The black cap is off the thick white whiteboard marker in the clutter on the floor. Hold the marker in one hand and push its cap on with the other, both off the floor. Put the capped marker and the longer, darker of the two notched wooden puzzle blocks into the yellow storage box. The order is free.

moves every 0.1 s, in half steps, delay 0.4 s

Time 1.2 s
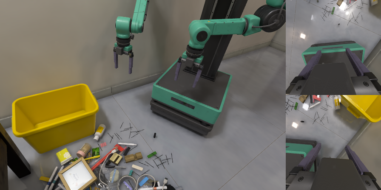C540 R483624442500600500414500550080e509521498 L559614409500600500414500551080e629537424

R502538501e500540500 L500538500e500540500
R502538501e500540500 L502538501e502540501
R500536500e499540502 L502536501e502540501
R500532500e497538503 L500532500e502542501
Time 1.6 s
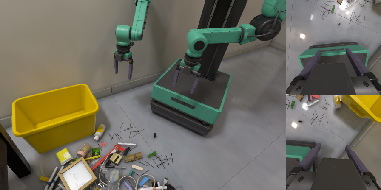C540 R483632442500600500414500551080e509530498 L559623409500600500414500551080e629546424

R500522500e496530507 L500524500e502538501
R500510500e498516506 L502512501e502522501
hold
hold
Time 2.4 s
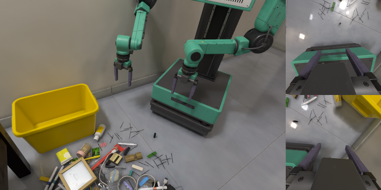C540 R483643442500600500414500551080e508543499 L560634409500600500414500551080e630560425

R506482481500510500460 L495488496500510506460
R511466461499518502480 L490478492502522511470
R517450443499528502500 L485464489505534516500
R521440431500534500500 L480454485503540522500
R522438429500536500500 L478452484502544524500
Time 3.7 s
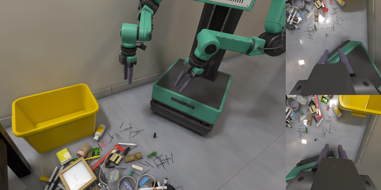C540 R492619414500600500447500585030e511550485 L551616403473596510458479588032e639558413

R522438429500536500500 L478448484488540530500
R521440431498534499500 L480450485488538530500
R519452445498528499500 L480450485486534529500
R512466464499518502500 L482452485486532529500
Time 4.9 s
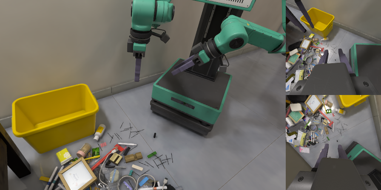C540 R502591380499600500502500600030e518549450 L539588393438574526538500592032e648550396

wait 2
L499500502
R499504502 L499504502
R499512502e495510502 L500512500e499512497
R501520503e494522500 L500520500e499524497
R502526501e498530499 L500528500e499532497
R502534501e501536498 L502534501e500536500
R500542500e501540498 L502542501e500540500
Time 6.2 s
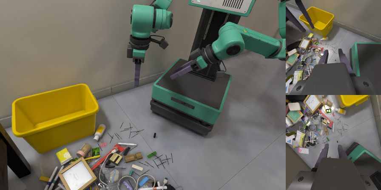C540 R502598381499600500502500600030e518555451 L539595393438574526538500592032e648556396

R500540500e501542498 L500540500e498542499
R500540500e500542500 L500540500e498542499
R500540500e500542500 L499540502e498542499
R500538500e500540500 L499538502e498542499
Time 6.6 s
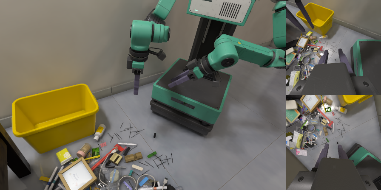C540 R502608381499600500502500600030e518564451 L539605393438574526538500592032e648565396

R501538503e500540500 L500538500e498540499
R501540503e500540500 L500540500e500540500
R500540500e500540500 L502540501e500540500
R500538500e499540497 L502538501e500540500
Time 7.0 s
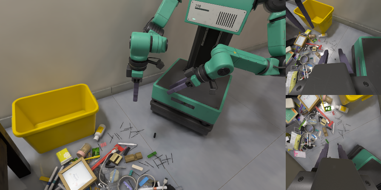C540 R502617381499600500502500600030e518573451 L539614394438574526538500592032e648574396

R500536500e499540497 L500536500e498540499
R500538500e500540500 L500540500e498542499
R500538500e501540498 L500540500e498542499
R502540501e500542500 L499540502e500542500
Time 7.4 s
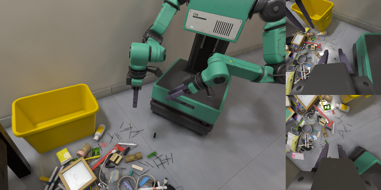C540 R502626381499600500502500600030e518582451 L539623393438574526538500592032e648583396

R502540501e500542500 L499538502e500542500
R499540502e500542500 L502540501e500542500
R499540502e500542500 L502542501e500542500
R500540500e500542500 L500542500e498542499
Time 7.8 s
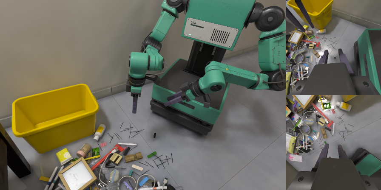C540 R502635381499600500502500600030e518591451 L539632393438574526538500592032e648592396

R500540500e501540498 L500540500e498542499
R500538500e501540498 L500536500e498540499
R502538501e500540500 L500538500e500540500
R502538501e500540500 L500540500e500540500
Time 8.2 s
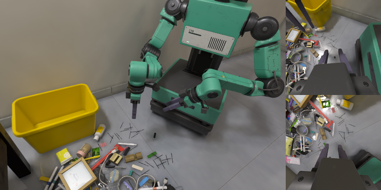C540 R502644381499600500502500600030e518600451 L539641394438574526538500592032e648601396

R500538500e500540500 L499538502e500540500
R500538500e500540500 L499538502e500540500
R500538500e500540500 L500538500e500540500
R500536500e498540499 L502536501e501540498
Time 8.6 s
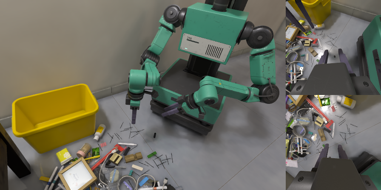C540 R502653381499600500502500600030e518609451 L539650393438574526538500592032e648610396

R500530500e499540497 L502530501e499540497
R500522500e499532497 L500522500e499534497
R500514500e501520498 L500514500e499520497
R499506502 L500506500
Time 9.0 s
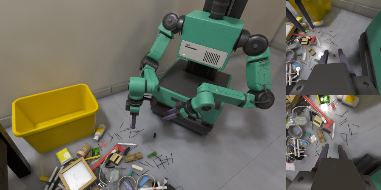C540 R502662381499600500502500600030e518618451 L539659394438574526538500592032e648619396

hold
hold
hold
hold
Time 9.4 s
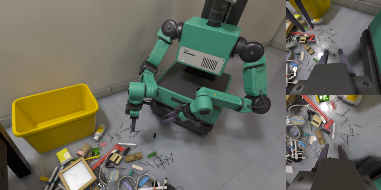C540 R502667381499600500502500600030e518625450 L539664394438574526538500592032e648626395

hold
Le506484477
Le509472461
Le508468458
R500502500 L500502500e505472466
R500514500 L500514500e501486484
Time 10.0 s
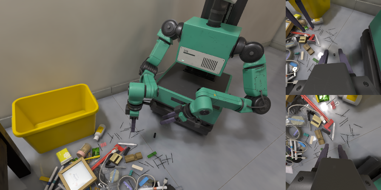C540 R502667381499600500502500600030e518625451 L539664393438574526538500592032e648626395

R500530500 L502532501
R500552500 L500554500
R499570502 L501568498498500499500
R499576502499500497500 L501576498
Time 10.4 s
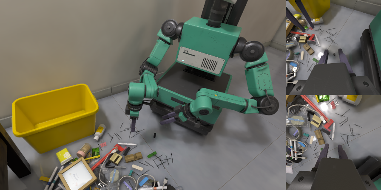C540 R502667381499600500502500600030e518625451 L539665394438574526538500592032e650620387

R500570500 L501570498
R498552499 L503552499
R498532499 L502532501
R500512500 L500514500
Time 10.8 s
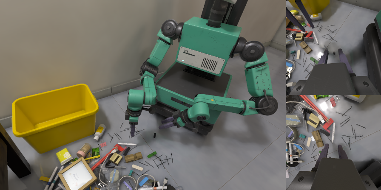C540 R502678381500600500502500600030e519626452 L539675393438574526538500592032e649621389

hold
hold
hold
hold
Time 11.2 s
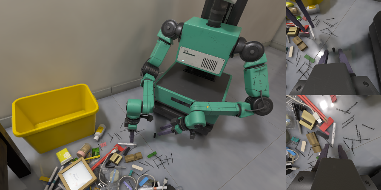C540 R501690381501600500501500600030e520627452 L539687393438574525538500592032e647624391

hold
Le499492489
Le498482474
R500500500 Le496476467
R500500500500498500487 L500500500500500500497e496474467
R500502500 L499502502e493482477
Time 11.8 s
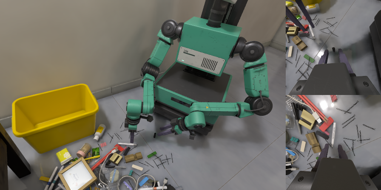C540 R501691381501600500502500600030e520627452 L539688393438574525538500592032e646624391

R500510500 L497510501
R498520499 L495520502
R498532499499500502500 L490532505
R500536500 L487536506
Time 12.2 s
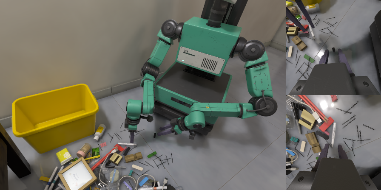C540 R501691381501600500501500600030e520627452 L539688393438574525538500592029e646619385

R500534500 L483534507500500500500e471506499
R500528500 L483528507e471500492
R500522500 L484520505e474500495
R500516500 L488514504e482500498
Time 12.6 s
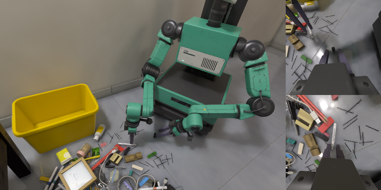C540 R501696381500600500501500600017e521627451 L537693394438574525538500592029e643620385

R500510500500500500500 L492510504e486498497
L496504501e492498497
hold
hold
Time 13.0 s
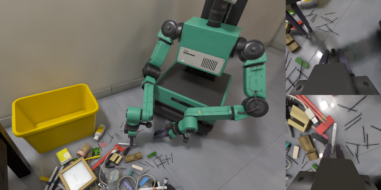C540 R501702381500600500501500600017e522627450 L533699395438574526538500592029e637621384

hold
hold
R500500500500500500483 L499500502500500500471
hold
L500498500
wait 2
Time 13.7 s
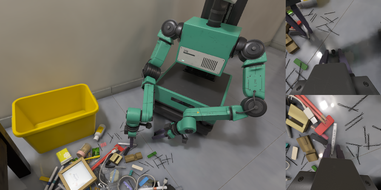C540 R501703381500600500501500600017e522626449 L533700395438574525538500592029e635621384

hold
hold
hold
R500488500 L500492500
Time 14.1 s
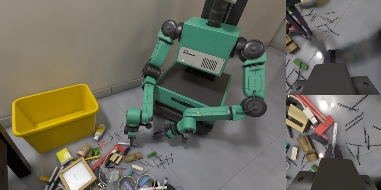C540 R501704381500600500501500600010e522626449 L533700396438574526538500592012e635621384

R500478500 L500482500499500502500
R498462499501496498500 L496468499496506507500
R496446501503488492500 L490460499489514515500
R494432500501478484500 L485458495481524525500
R492428497501468477500 L479458493476532534500
R489424496501464473500 L477460492471534541500
R488426498501464471500 L475460494468534544500
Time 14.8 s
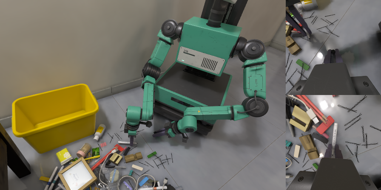C540 R501699381501600500500500600010e521626450 L532697395437573526540502592012e637620383

R492444499501472477500 L474460495466532543500
R494464498499482485500 L475462492465528541500
R496482499498490493500 L479462488465526541500
L480460489462524542500
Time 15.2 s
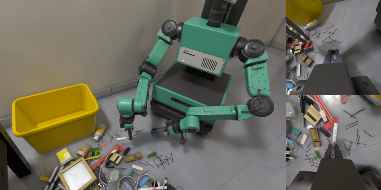C540 R499684380515599502478501598010e516622448 L528688394427562528555528579012e637615379

L479460493462522544500e483498501
L479462493461518546500e485508506
L475464492462516542500
L473470491469512536500
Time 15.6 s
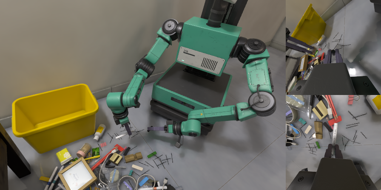C540 R498676380527596505464505593010e512618444 L523680392416545532555564554012e628603370

L470482490478508526500
L467496486487504514500
L472502490494500506500
L481502494
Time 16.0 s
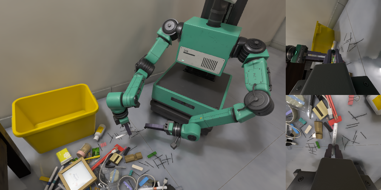C540 R498676380527596506464505593010e512617444 L518672390410526534536590525012e625603370

L491500495
hold
hold
hold
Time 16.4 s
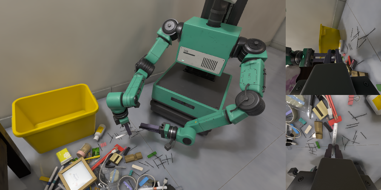C540 R498676380527596505464505593010e512617444 L511670388408518536524596513012e618606373

L498500499
L497502497
L493502496
L488502492
L484504490
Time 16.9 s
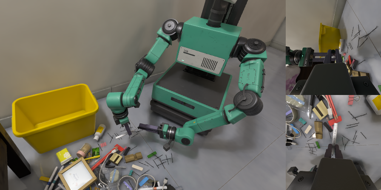C540 R498676380527596505464505593010e512617444 L510670387408518535524596513012e617607373

L482504490
L482504492
L482506492
L481506494
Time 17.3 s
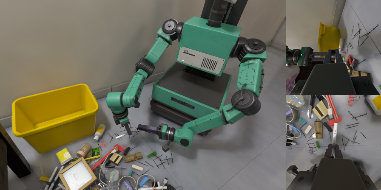C540 R498676380527596505464505593010e512617444 L508671386408518535524596513012e615607374

L479504493
L482506492e480516523
R504496501 L482504492e482518523
L482504490e482516521
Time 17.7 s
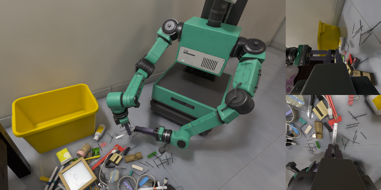C540 R498676380527596505464505593010e512617444 L504673384408518535524596513012e610609377

L484504490e485512518
hold
hold
hold
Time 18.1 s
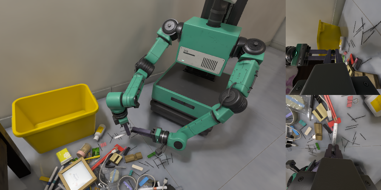C540 R496676380525597505464505593010e512618444 L501673383408517536523596513012e606612381

L496500494
L499500496
L503498499
L508496501
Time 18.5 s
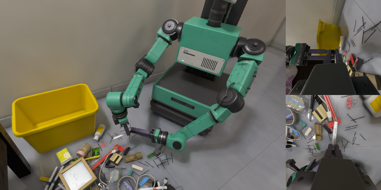C540 R496676379525597504464505593010e512618444 L500674383408517536523596513012e605613383

L508496501
R504496501 L508496503
L506496502
hold
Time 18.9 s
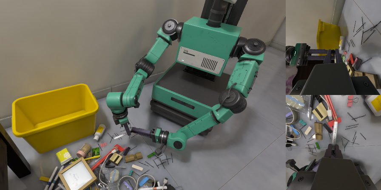C540 R497676380526596505464505593010e512618444 L501673383408518536524596513012e607612381

hold
hold
hold
hold
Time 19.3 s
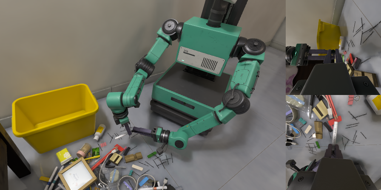C540 R498676380527596505464505593010e512618444 L502673383408518535524596513012e609612380

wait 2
L508496503
L513494505
L520492509501500498500
L524490510
L523490508
L514492507
L507494504
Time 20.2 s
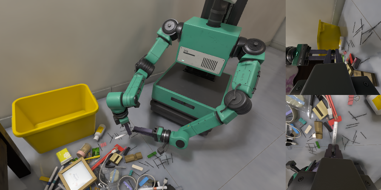C540 R498676380527596505464505593010e512618444 L504673384408518535524596513012e611611378

hold
hold
hold
L498500499
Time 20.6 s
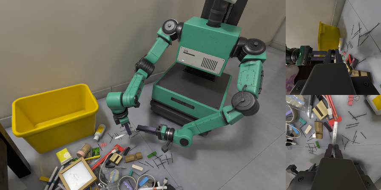C540 R498676380527596505464505593010e512618444 L508671386408519535525596513012e617610376

L494500498501500498500
L491502497
L485504495500500500500
L481506494
L482506492
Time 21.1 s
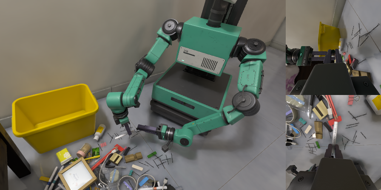C540 R498676380527596505464505593010e512618444 L508671386408519535525596513012e617610376

L482504492
L481504494
L487502495
L492502497
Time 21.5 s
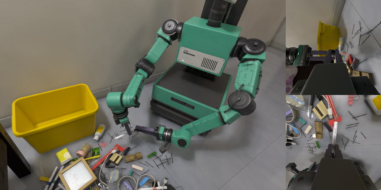C540 R498676380527596505464505593010e512618444 L505672385408519535525596514012e613610377

hold
L497500497
hold
hold
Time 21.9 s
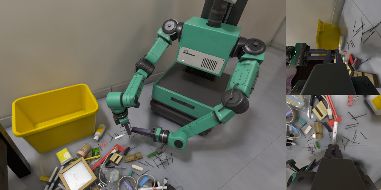C540 R497676380527596505464505593010e512618444 L502673383408519536525596513012e608612380

L500500500
L502498501
L504498501
L504498501
hold
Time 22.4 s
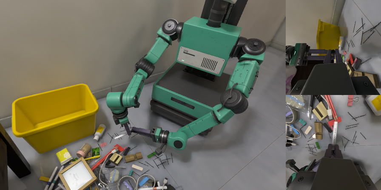C540 R497676380526596505464505593010e512618444 L501673383409519536525596514012e608612380

hold
L502498501
hold
L502498501
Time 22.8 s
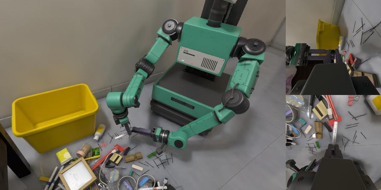C540 R498676380527596505464505593010e512618444 L502673383408519535525596514012e609612380

hold
hold
L502498501500500500518
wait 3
L500498500
hold
hold
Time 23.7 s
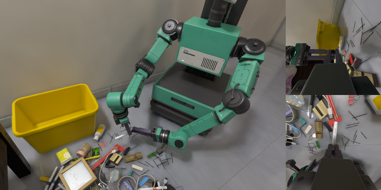C540 R498676380527596505464505593010e512618444 L502673383408519535525596514023e609611379

L502498501
L513496498
L530492493
R495490502501504503500e490498505 L546482488
R484476505501510504500e486498510 L560468485e562468462
R469458511500520506500 L566456480
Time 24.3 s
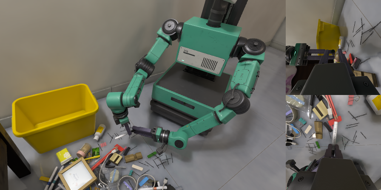C540 R498676380527596505464505593010e512618444 L502673383408519535525596514030e609611379

R451440515499530508500 L563446477
R439428519501538509500 L558438473
R431422523501542511500 L556436473
R426424524500546513500 L555438474
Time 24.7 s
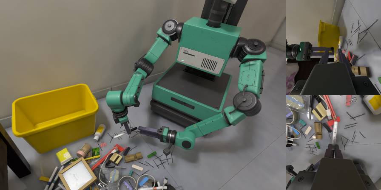C540 R496674380525597505467504594010e510617445 L512670381408520535526596514030e620608373

R423430522498548512500e464476519 L553438476
R420442525497550509500e450466534 L545448479
R414456528495550509500e452466543 L530464485
R406472529491552508500e464474536 L518480491
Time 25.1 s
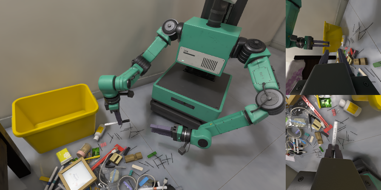C540 R483659384519598499493503600010e506616449 L525658375408520534526596513030e635598368

R399488531489554507500e478484526 L508490496
R396496532489556507500e485488518
R397498530489556509500
R399500531489552509500
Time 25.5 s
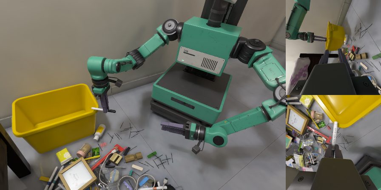C540 R466647389509599491530506595010e497610455 L534647371408520535526596514030e645589366

R402506532489548507500
R414524528492540506500
R432548521494526506500
R452570515498514506500
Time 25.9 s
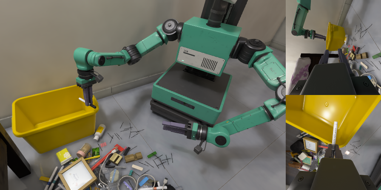C540 R443645396499598481565515575010e493606459 L535646370408519535525596514030e646588366

R474582508
R489584502
R496582499
R503568497
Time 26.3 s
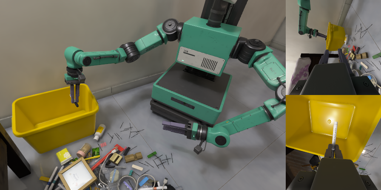C540 R425651402490597476583521552010e491603458 L535646370408519535525596514030e646588366

R505546498
R502522501e504472470
hold
hold
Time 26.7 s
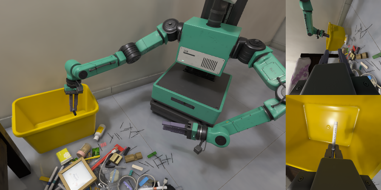C540 R421668403489597477584522549010e492601452 L535646370408519535525596514030e646588366

R502498501500500500500
R502498501
hold
R502502501 L500502500
